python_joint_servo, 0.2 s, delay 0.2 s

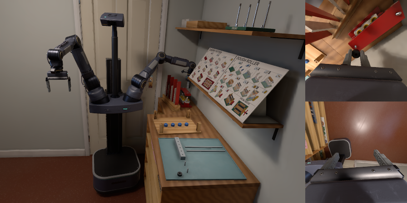R joints -11 1 -29 93 -19 81 -16, 362 -398 350, 0 0 -100, 0 -100 0, 110. L joints -48 -39 -110 62 -43 81 140, 2 739 223, 0 0 -100, -57 82 0, 24. Torso joints 575. Base. Camera 1650 -185 772, -88 29 -37, 29 95 7
right.servo_j([-0.190, 0.018, -0.501, 1.617, -0.328, 1.408, -0.274])
right.gripper.move(0.110)
left.servo_j([-0.845, -0.686, -1.919, 1.079, -0.742, 1.409, 2.446])
left.gripper.move(0.024)
torso.move(0.575)
base.move(0.000, 0.000, 0.000)

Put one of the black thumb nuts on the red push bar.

left.servo_j([-0.846, -0.687, -1.921, 1.088, -0.744, 1.401, 2.452])
left.gripper.move(0.019)
